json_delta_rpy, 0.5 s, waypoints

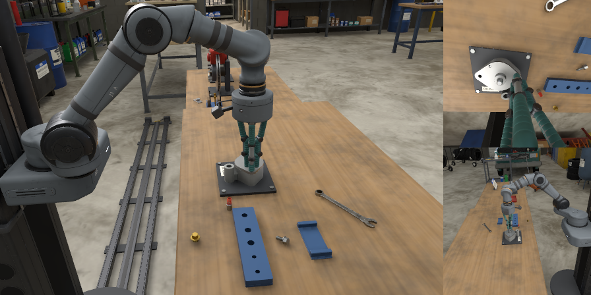R 570 -41 73, 1 0 -100, 76 -65 1, 12. Base. Camera 438 -808 525, 6 89 -46, 100 -8 -3

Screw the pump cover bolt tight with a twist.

{"arm": {"rotation": {"roll": 0.3, "pitch": 0.3, "yaw": -63.4}, "grip": 0.06}, "base": {"forward": 0.0, "left": -0.1, "turn_left": 0.0}}
